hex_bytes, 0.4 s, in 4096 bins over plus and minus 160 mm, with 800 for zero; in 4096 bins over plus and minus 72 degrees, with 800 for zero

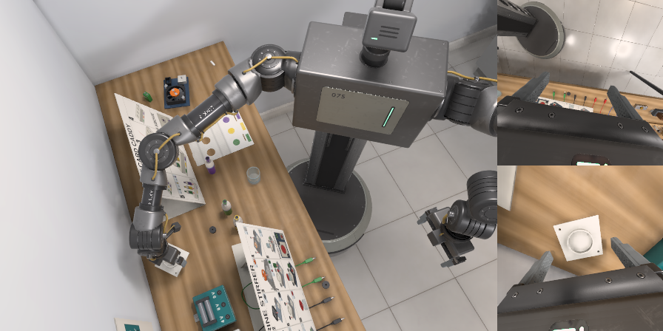R -352 1285 254, 0 100 0, 91 0 -42, 110. L 429 1011 230, 0 100 0, 32 0 -95, 110. Base. Camera 1338, -5 91 42, 100 6 0

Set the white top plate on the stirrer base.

7EE8069AA800800800000800800800800800800000800800800
